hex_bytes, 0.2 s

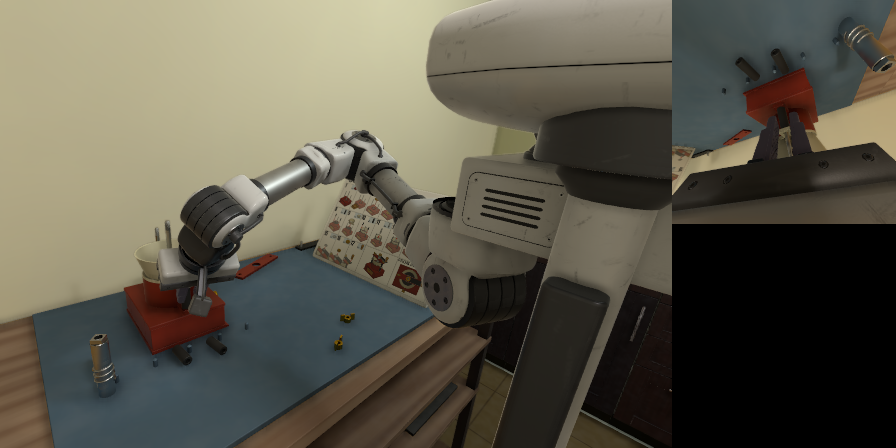R -237 315 530, -39 80 46, -82 -7 -57, 17. Base. Camera 1362, 2 30 95, 100 -7 0

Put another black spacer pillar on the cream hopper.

96E82F9257616C5699D92800800800
